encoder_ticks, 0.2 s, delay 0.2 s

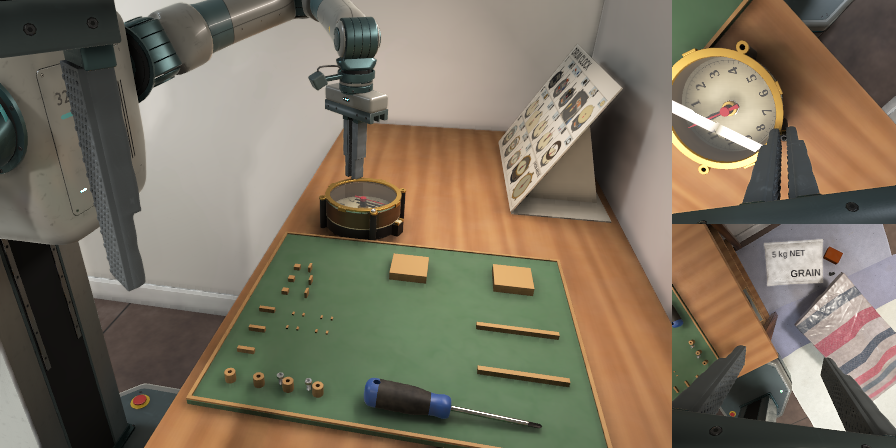R joints 150 71 -116 105 -63 115 -109, 427 -486 348, 0 0 -100, -58 -81 0, 92. L joints 114 64 -115 131 -84 81 -63, 448 327 80, -1 0 -100, -80 60 0, 8. Torso joints 618. Base. Camera 626 -665 508, -19 86 -48, 98 21 0
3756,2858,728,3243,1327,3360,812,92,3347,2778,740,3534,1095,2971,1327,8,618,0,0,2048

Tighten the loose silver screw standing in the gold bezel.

3755,2858,727,3244,1326,3359,812,92,3329,2780,760,3531,1093,2978,653,0,619,0,0,2048
